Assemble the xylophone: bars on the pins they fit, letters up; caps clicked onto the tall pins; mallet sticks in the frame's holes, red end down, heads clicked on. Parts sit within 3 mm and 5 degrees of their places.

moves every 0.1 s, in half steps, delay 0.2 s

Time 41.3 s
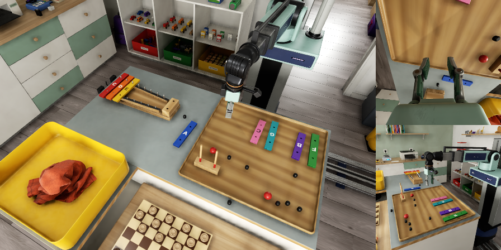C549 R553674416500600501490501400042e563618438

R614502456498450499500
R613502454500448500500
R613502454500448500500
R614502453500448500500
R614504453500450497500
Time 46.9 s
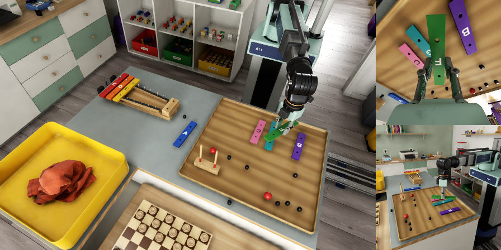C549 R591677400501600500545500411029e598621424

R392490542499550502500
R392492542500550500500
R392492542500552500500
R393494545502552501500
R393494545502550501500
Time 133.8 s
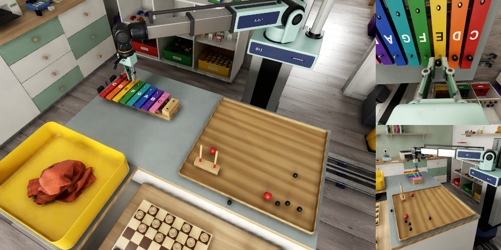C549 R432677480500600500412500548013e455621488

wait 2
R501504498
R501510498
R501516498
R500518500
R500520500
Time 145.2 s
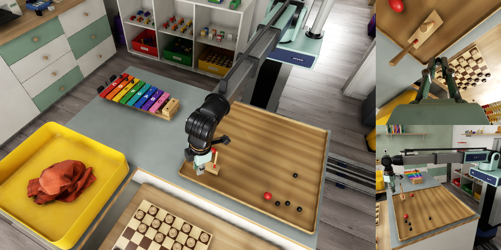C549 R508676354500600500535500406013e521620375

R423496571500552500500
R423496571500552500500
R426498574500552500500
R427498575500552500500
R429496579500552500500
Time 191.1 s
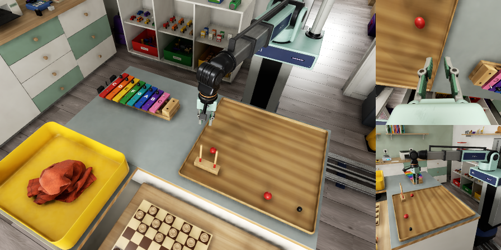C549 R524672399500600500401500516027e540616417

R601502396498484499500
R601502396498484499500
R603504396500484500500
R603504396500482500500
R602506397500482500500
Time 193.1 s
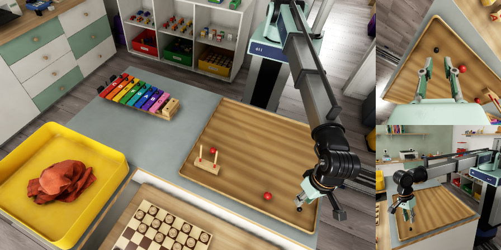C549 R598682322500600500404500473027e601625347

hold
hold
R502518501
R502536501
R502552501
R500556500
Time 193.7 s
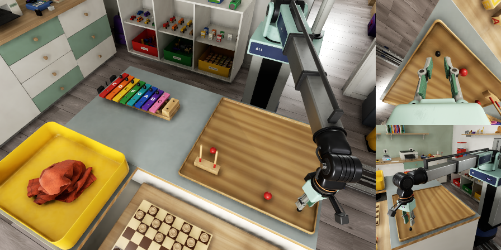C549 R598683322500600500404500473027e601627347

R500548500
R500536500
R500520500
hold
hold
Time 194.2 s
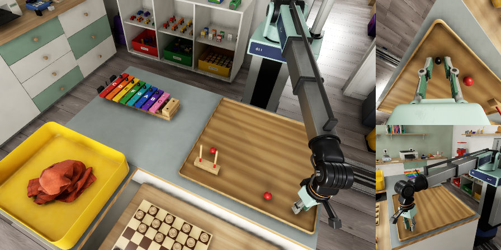C549 R598693322500600500404500473027e601635347

R500502500500500500473
hold
hold
hold
hold
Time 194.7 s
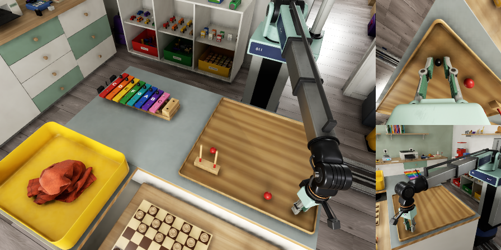C549 R598694322500600500404500473014e601635347

hold
R500484500
R498468503
R485446516500504500500
R467434535500506500500
R441436561500510500500
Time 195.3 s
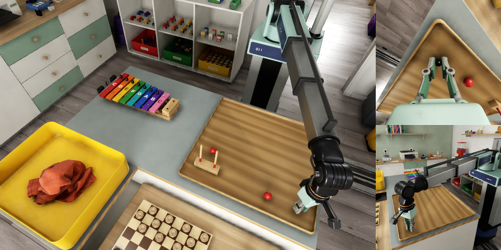C549 R598691322500600500404500473014e601632347

R423448581500514500500
R410460594500516500500
R405470601501518498500
R401476602500518500500
R401480602500518500500
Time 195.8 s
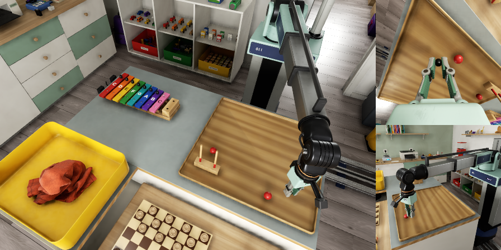C549 R583679338500600500402500483014e588623362

R399484604500518500500
R401486605502518501500
R401490605502518501500
R401490605502516501500
R399492604500516500500
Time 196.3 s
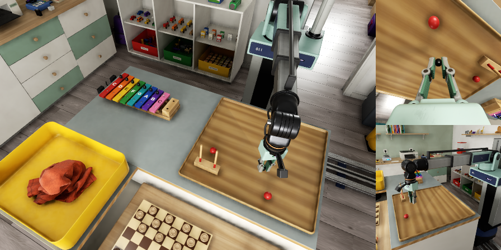C549 R564676359500600500400500495014e571620383

R399492604500518500500
R399494604500518500500
R399494604502518501500
R399494604502518501500
R399494604502518501500
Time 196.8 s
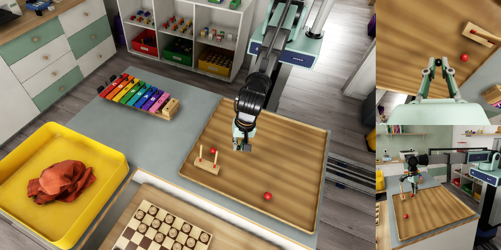C549 R544675380500600500400501507014e554618402

R401496605500518500500
R401496605500518500500
R401496605500518500500
R399496604502518501500
R399498604502518501500
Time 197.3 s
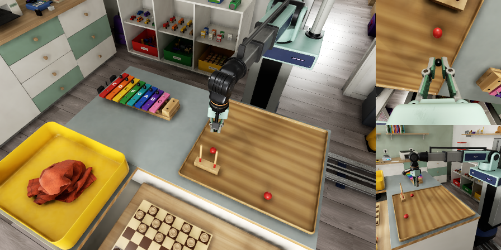C549 R524674401501600499402501520014e538618422

R399498604502518501500
R401500605502516501500
R401500605502516501500
R401500605502518501500
R401502605500518500500
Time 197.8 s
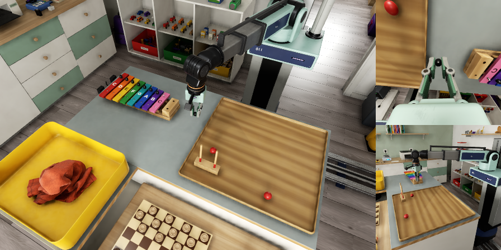C549 R506673420500600500405500530014e521617440

R399504604500518500500
R399506604500518500500
R403508599502516501500
R410512594502516501500
R428516578502512501500
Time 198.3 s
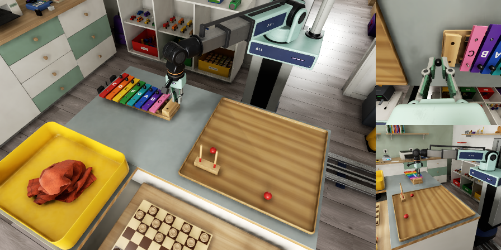C549 R486674441501600500409501542014e504618458

R446518559
R467516535
R482512519500502500500
hold
hold
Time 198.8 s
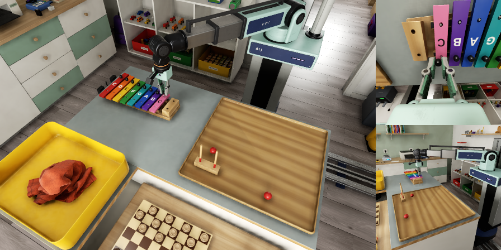C549 R474677455500600500412500548014e495621467

R500502500
hold
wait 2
R500504500
R500510500
R500516500
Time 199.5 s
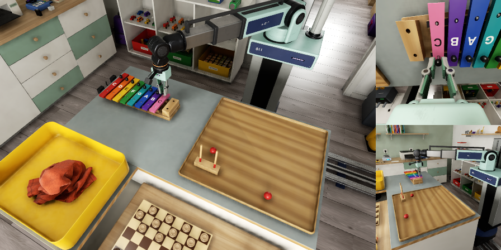C549 R474678455501600500412501548014e495621468

R500518500
R500520500
R500522500
R500524500
R500524500
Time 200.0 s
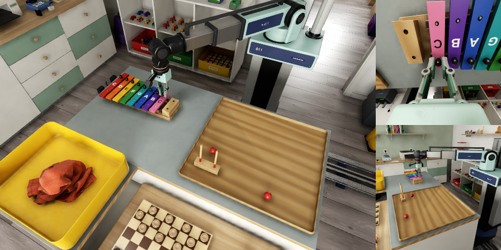C549 R473681455501600500412500548014e495624468

hold
hold
R500506500500500500500
R500498500
R500496500
hold
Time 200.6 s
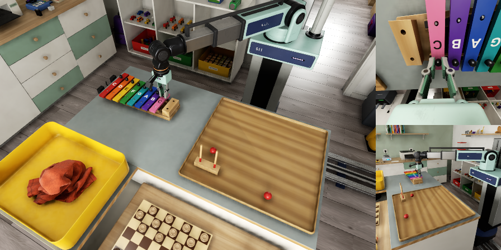C549 R474682455500600500412500548014e495625468

hold
R500496500500500500510
hold
hold
hold
hold
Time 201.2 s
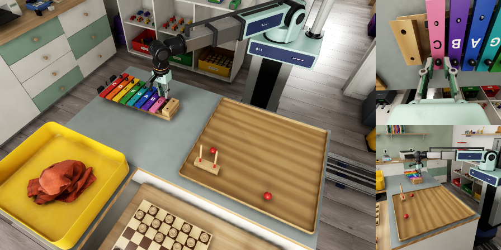C549 R473682455500600500412500548024e495625468

hold
R500484500
R500466497
R506436487500498500500
R514416470500496500500
R528408443500492500500
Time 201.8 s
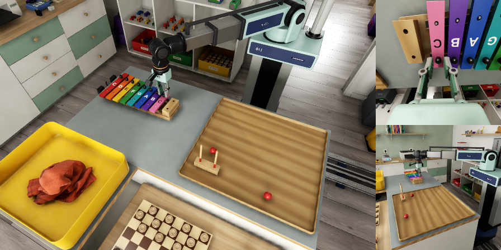C549 R474678455500600500412500548024e495621467

R542414416500488500500
R553428391500486500500
R559442378500484500500
R561456372500484500500
R562466368500484500500
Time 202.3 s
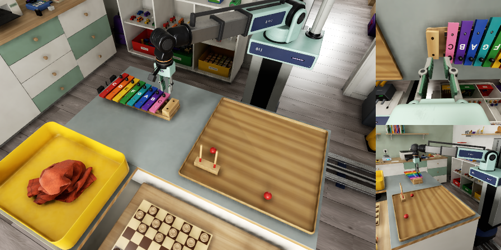C549 R482660436500600500408500540024e501607453

R563474366500486500500
R564478365498486499500
R564482365498486499500
R564484365498484499500
R564486365500484500500
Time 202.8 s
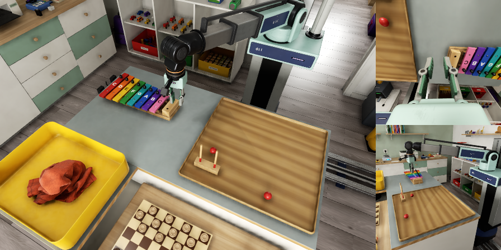C549 R494656411500600500405500531024e511602429

R566488366500484500500
R566492366500484500500
R565496367498486499500
R558502375498486499500
R551510390498488499500
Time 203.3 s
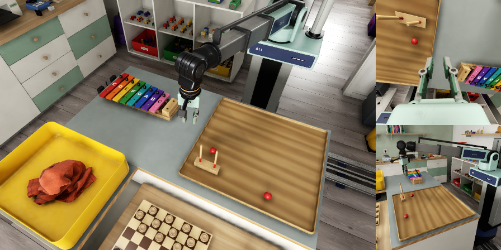C549 R507653382500600500402500520024e521600404

R539516419
R525520449
R513516474
hold
hold
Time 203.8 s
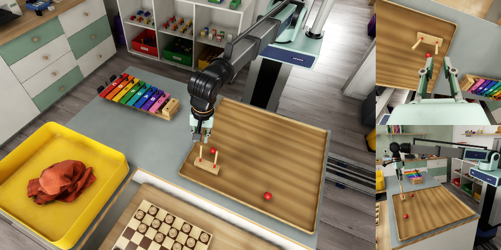C549 R513656368500600500401500516024e527602389

R501502498
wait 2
R501522498
R503546500
R503566500
R503572500
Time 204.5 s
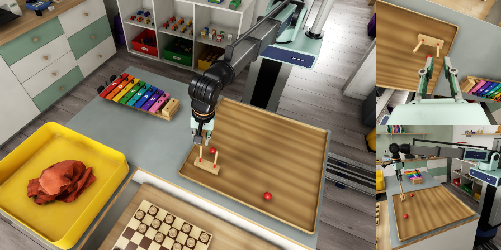C549 R514659368500600500401500516024e527605389

R501562498
R501548498
hold
R500514500
hold
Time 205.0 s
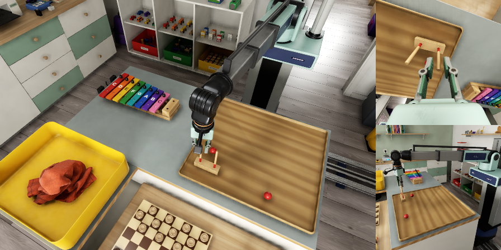C549 R514671368500600500401500516024e527615389

hold
R500500500500500500476
hold
hold
hold
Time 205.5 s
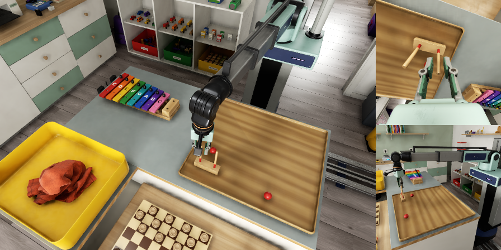C549 R514671368500600500401500516016e527616389

hold
hold
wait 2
R500484500
R499466502
R499436504
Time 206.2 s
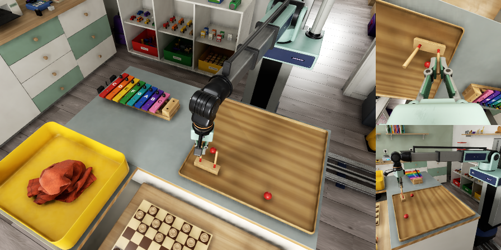C549 R514671368500600500401500516006e527615389

R496414512
R484412543500504500500
R471424579500510500500
R459448610500514500500
R452466625500516500500
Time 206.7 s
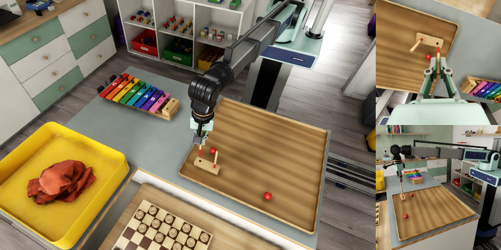C549 R511655375500600500402500518006e526602394

R450480631500518500500
R448486633502518501500
R449490635503518500500
R449494635503518500500
R449496635500518500500
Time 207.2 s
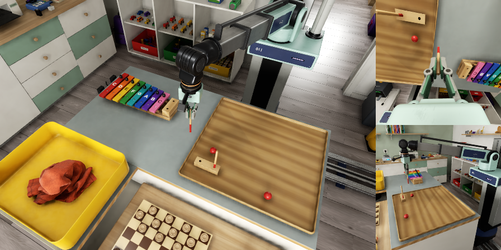C549 R502651401500600500405500530006e518598418

R449500635500518500500
R449502635500518500500
R448506633502518501500
R451510629502518501500
R454514619502516501500
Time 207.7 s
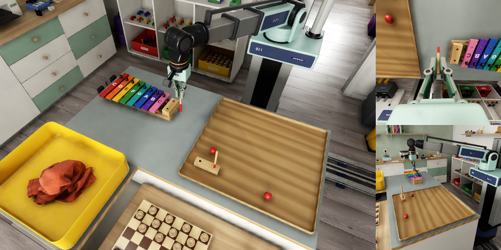C549 R492651426500600499409501541006e511599443

R463522598
R474526571500508500500
R485524542
R492516519
R497508508
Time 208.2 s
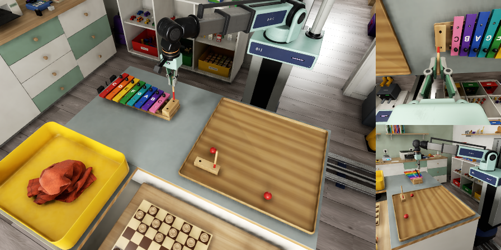C549 R486656445500600499412500548006e506602459

hold
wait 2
R500506500503500500500
R499510502504500498500
R499516502
R499518502
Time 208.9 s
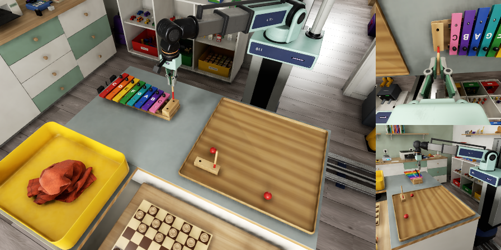C549 R485657446500600501412500548006e505604459

R500520500
R500524500
R500530500
R500538500
R500540500
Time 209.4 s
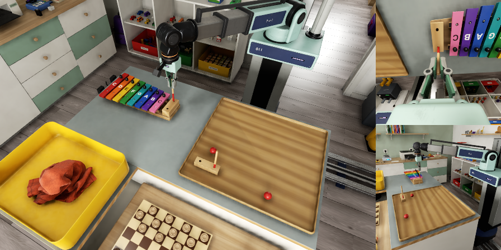C549 R485661446501600501412500548006e505607459

R500536500
R502526501
hold
hold
hold
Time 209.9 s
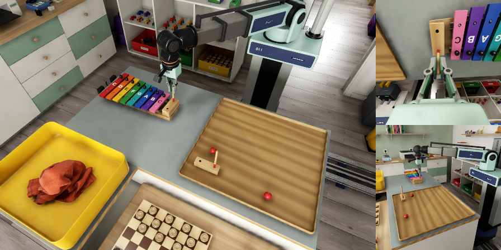C549 R485667446501600501412500548006e505613459

R500502500500500500515
hold
hold
hold
hold
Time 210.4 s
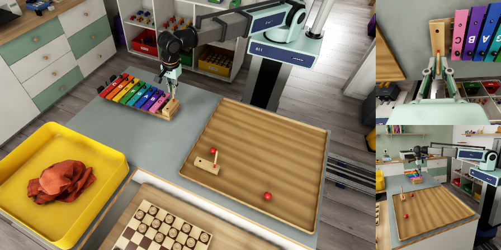C549 R485668446501600501412500548021e505613459

hold
R500484500
R498466499
R500432497
R505410491500498500503
R522412459500494500500
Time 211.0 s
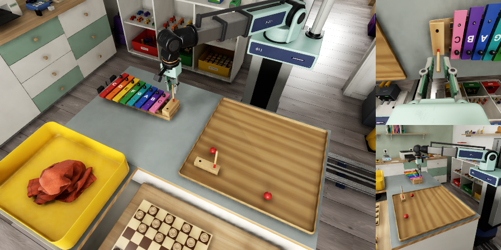C549 R485661446501600501412500548021e505609459

R542430421500490500500
R557456387500486500500
R566474371500482500500
R567486367500480500500
R569492365498480499500
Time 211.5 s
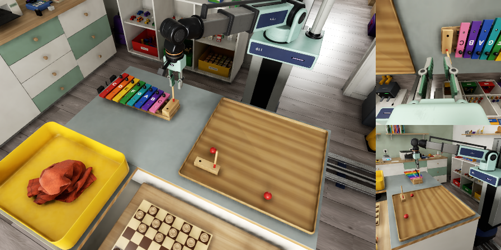C549 R493650431500600501409500542024e511597446

R570496364498480499500
R570500364498480499500
R570502364497480500500
R569504365497480500500
R570504367497480500500
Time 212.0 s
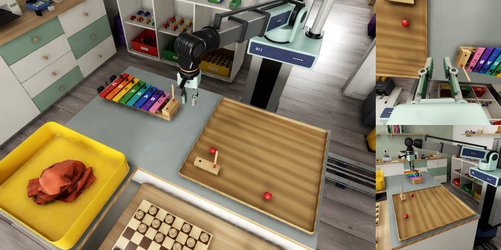C549 R506649403500600501404500529024e522596422

R570506367498480499500
R570510364500480500500
R567516367500482500500
R563522376500482500500
R556528394498484499500
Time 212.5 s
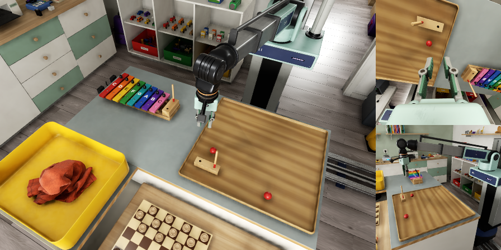C549 R521651374500600501401500514024e533597397

R540530424
R526530451
R513522477
hold
hold
